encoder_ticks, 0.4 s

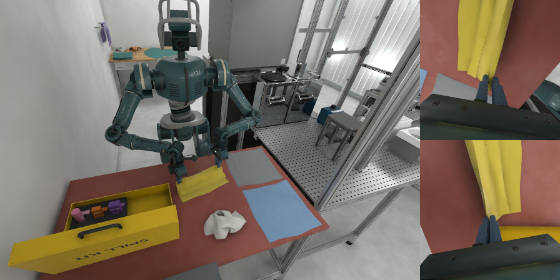R joints 50 30 -71 97 56 -90 -44, 431 -118 65, 1 0 -100, 97 24 1, 3. L joints 38 32 -63 109 48 -97 -13, 375 115 65, 2 -1 -100, -97 -23 -1, 10. Torso joints 480. Base. Camera 1117 -199 843, -75 26 -60, 30 95 4
2615,2395,1245,3148,2683,1021,1552,3,2482,2412,1332,3291,2590,945,1899,10,480,0,0,2048

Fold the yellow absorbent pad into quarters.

2686,2351,1253,3113,2721,984,1485,0,2509,2425,1378,3342,2629,870,1975,0,479,0,0,2048
